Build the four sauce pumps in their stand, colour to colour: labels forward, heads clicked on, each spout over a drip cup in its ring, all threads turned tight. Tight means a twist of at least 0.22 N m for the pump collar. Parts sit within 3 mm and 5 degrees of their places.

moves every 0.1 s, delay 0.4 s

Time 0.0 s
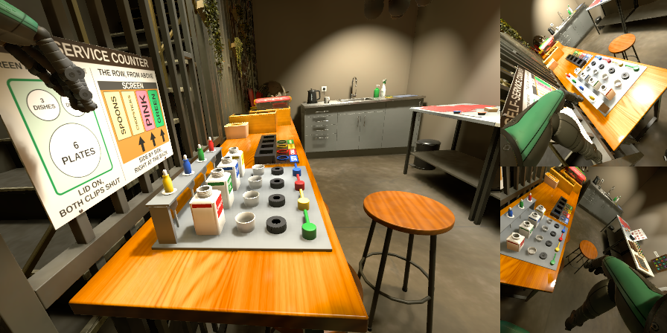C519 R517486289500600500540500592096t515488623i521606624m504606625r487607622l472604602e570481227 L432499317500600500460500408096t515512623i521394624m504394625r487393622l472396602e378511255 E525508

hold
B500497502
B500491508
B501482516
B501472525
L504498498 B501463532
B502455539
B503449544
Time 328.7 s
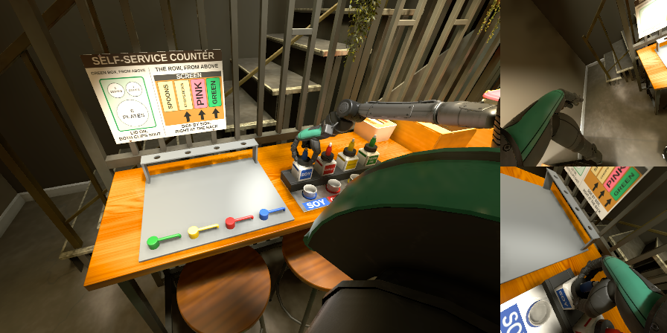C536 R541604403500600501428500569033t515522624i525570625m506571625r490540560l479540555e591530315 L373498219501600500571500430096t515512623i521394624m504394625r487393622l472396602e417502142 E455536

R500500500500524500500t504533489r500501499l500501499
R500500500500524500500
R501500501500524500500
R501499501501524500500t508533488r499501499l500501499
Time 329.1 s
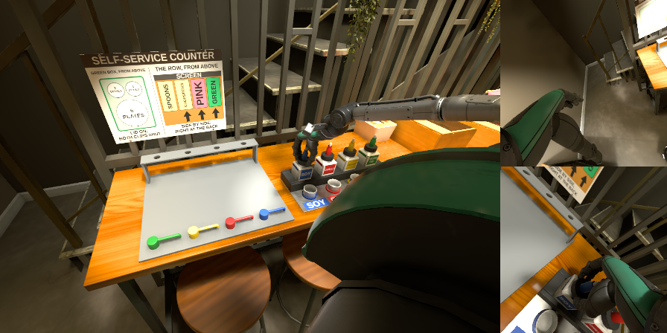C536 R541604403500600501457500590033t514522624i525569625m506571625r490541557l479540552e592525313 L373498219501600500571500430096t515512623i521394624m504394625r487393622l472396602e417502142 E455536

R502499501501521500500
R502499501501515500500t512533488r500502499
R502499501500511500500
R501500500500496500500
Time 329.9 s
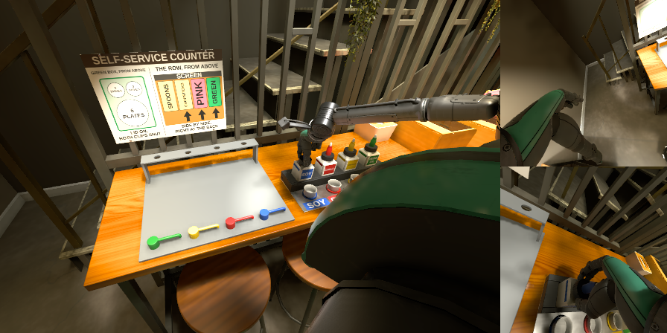C536 R541604403500600501504499600032t511522624i525567625m506572626r490543555l478542551e590524315 L373498219501600500571500430096t515512623i521394624m504394625r487393622l472396602e417502142 E455536

Rt506518496i499492498m499491497
Rt499500500i501500500m500499500
Rt500499500i500501500m500501500
Rt500499500i500502500m500501500
Rt501499500i499502500m500502500
Rt501498500i500503500m500502500
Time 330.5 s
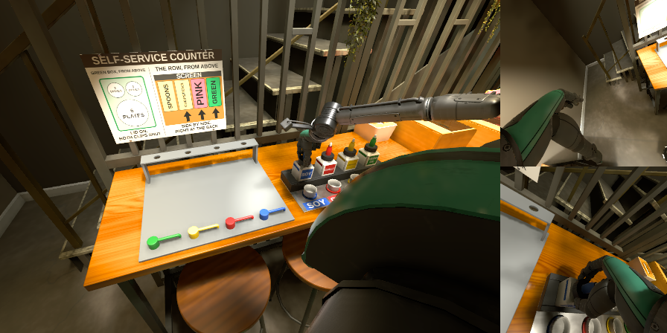C536 R541604403500600501500499600033t513522624i524568625m506572626r490543555l478542551e590524315 L373498219501600500571500430096t515512623i521394624m504394625r487393622l472396602e417502142 E455536

Rt502493500i499507500m500506500r500498504l500498503
Rt502495500m500504499l500499503
Rt502498500m500502499r500498507l501498506
Rr500500504l501499504
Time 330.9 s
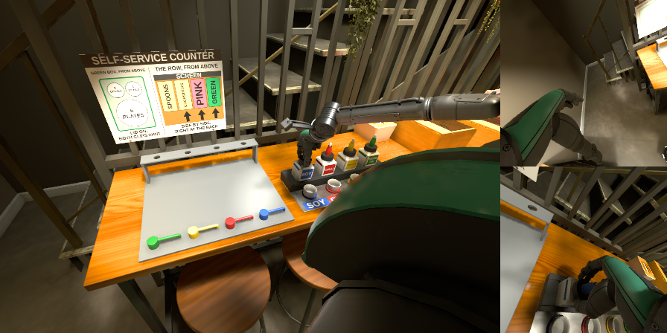C536 R541604403500600501501499600038t512520624i525571625m506574626r490543555l478542551e590524315 L373498219501600500571500430096t515512623i521394624m504394625r487393622l472396602e417502142 E455536

R498496499t501501500r500500504l500500503
R496488499500499500500l500500502
R488486497500497500500t500505500i500496500m500495500r500499503l501499503
R473490492500495500500l501499502
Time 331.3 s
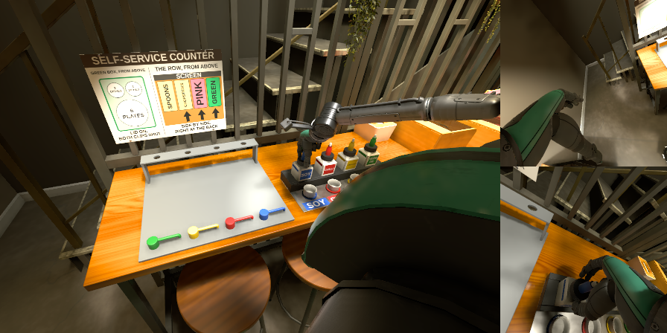C536 R541604403500600501501499600048t514514624i524577625m507578625r490541560l478540554e590524315 L373498219501600500571500430096t515512623i521394624m504394625r487393622l472396602e417502142 E455536

R459496487499493500500t500503500i500499500m500499500
R451501485499491500500t501513498i499494499m500495499r500500499l500500499
R448506483500490500500t502524494i499488498m499489497r500500497l500500497
R448505481500491500500t503529491i499485497m499486496l501500497
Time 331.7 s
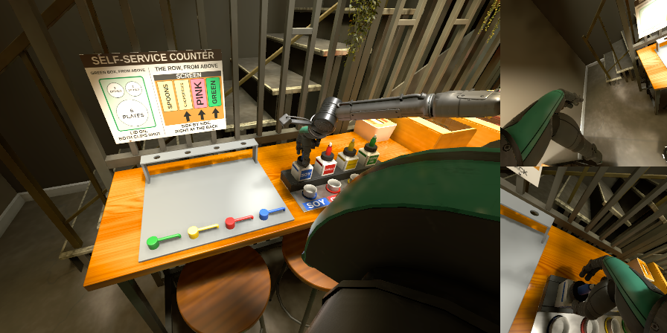C536 R539600402500600501499499600046t515516624i524577625m507577625r490541564l478539558e590523315 L373498219500600500571500430096t515512623i521394624m504394625r487393622l472396602e417502142 E455536

R450505478500491500500t499490502i501505501m500504501r500500502l500500502
R452505475500490501500i501510502r500500502l500500502
R453506473500491501500
R453506471500491500500r500500501l500500501
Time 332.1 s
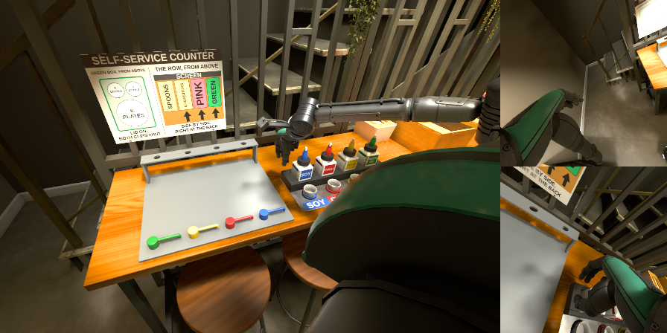C536 R517600395500600501485499599015t516536621i523566624m506567623r491540563l479539557e586531321 L373498219500600500571500430096t515512623i521394624m504394625r487393622l472396602e417502142 E455536

R453506470500490500500
R454505470500490500500
R456505469499491500500
R456505468499491501500
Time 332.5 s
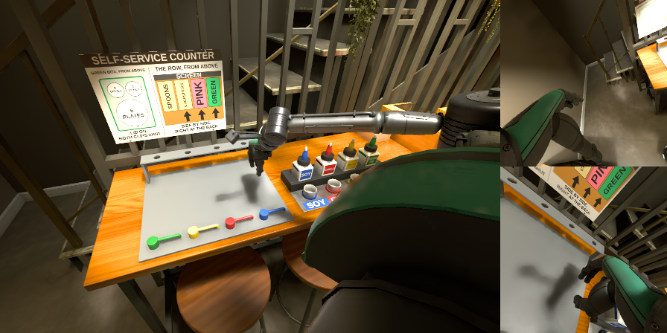C536 R499602385500600501474499597034t515523624i524572625m506573625r491540565l479539559e582537326 L373498219500600500571500430096t515512623i521394624m504394625r487393622l472396602e417502142 E455536

R456506467500491501500e472524511
R457506467500491500500e469523510
R456506467500491500500e466523509
R456507467500490500500
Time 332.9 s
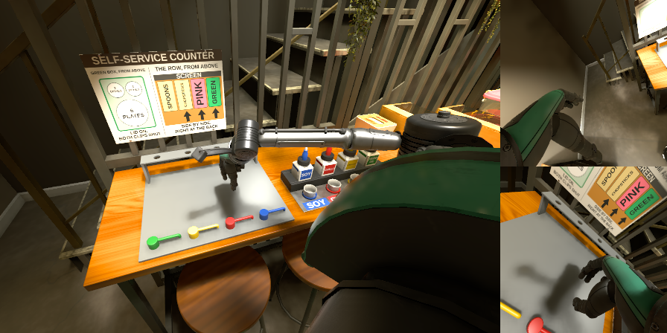C536 R479604372500600501460500592037t514521624i524573625m506573625r491540566l479539560e573549332 L373498219500600500571500430096t515512623i521394624m504394625r487393622l472396602e417502142 E455536

R457508467500490500500
R458508467500491500500
R459510468500491501500
R461513470500491501500
